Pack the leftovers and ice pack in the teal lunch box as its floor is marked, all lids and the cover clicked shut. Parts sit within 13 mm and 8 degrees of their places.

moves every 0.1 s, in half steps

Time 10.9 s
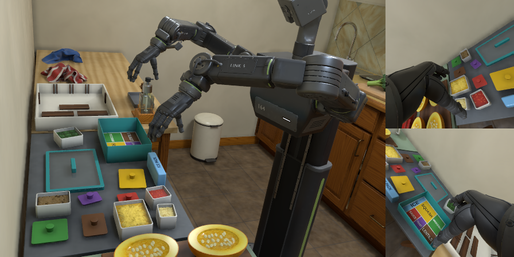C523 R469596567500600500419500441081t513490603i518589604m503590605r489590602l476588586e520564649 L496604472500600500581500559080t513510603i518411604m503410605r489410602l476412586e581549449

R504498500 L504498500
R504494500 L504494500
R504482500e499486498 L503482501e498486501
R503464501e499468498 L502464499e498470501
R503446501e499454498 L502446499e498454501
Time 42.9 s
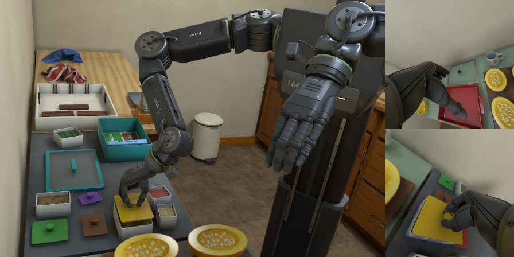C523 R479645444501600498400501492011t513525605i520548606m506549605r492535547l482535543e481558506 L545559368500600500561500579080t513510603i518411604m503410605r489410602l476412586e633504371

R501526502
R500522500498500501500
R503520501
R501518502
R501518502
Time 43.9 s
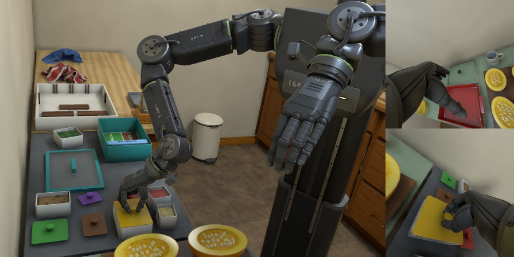C523 R479649444500600497400500493010t513525604i520547605m506548605r492536547l482535543e482561505 L545559369500600500561500579080t513510603i518411604m503410605r489410602l476412586e633504371

L497500499
hold
R502502504
R501470506
R499434519e486460533
R493398541e483438564
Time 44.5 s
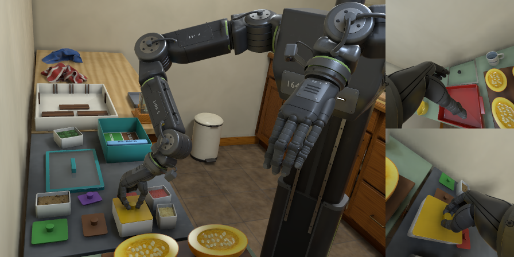C523 R478644445500600498400500492010t513525604i521547605m506549605r492536547l482535543e481559507 L544560368500600500561499579080t513510603i518411604m503410605r489410602l476412586e633504371

R488392570e487430589
R482408601
R477434620
R471460630
R470478635
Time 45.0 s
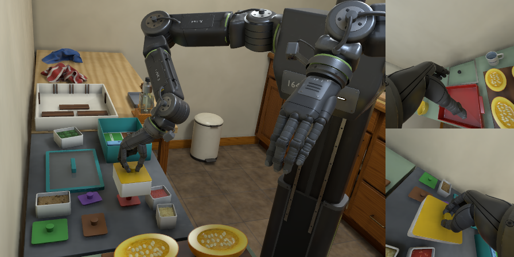C523 R474629466500600497400500492010t513525604i521547605m506549605r492536547l482535543e482547529 L545559369500600500561500579080t513510603i518411604m503410605r489410602l476412586e633504371

R469490638
R471496642
R471498642
R471496642
R471496642
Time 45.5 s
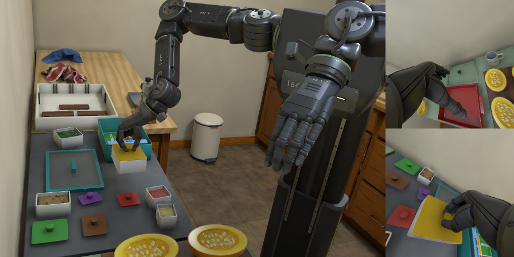C523 R467629494500600497400500492010t513525604i521547605m506549605r492536547l482535543e493538553 L544559368500600500561500579080t513510603i518411604m503410605r489410602l476412586e633504371

R469496643e571452580
R469498643e574458571
R469498643
R471498642
R471496642
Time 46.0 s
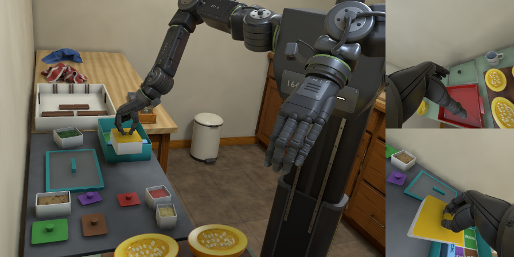C523 R460629522500600497400500492010t513525604i521547605m506549605r492536547l482535543e507529567 L544559368500600500561500579080t513510603i518411604m503410605r489410602l476412586e633504371

R471496642
R470496640
R471496639
R473496629
R477496615
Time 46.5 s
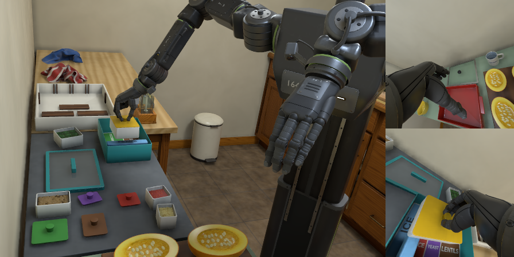C523 R454629549500600497400500492010t513525604i521547605m506549605r492536547l482535543e516525573 L544559368500600500561500579080t513510603i518411604m503410605r489410602l476412586e633504371

R484496587
hold
R498496522i498494498m499493496
hold
hold
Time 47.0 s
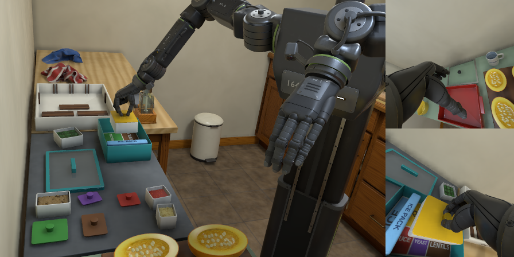C523 R452629558500600497400500492010t513525604i520547605m505548605r492536547l482535543e518525574 L544559368500600500561500579080t513510603i518411604m503410605r489410602l476412586e633504371

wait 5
R504496498
hold
hold
hold
R504504498
